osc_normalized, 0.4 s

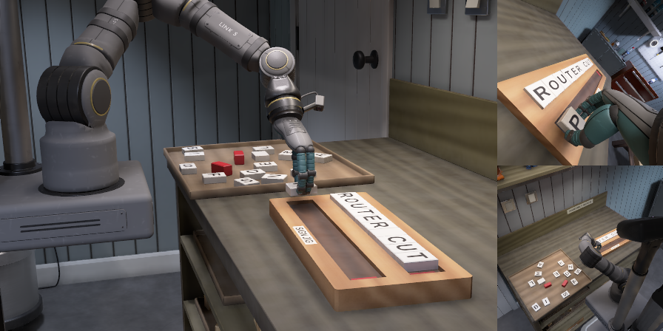R 431 -117 61, 0 0 -100, -1 -100 0, 29, tips 13 18 104, 17 60 105, 3 60 106. Base. Camera 99 -1239 369, 20 95 -23, 98 -21 -3

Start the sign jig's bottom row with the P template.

[-0.007, -0.025, -0.006, 0.007, 0.002, -0.032, 0.65, 0.000, 0.000, 0.000, 0.000, 0.000, 0.000, 0.000, 0.000, 0.000, 0.000, 0.000, 0.000]
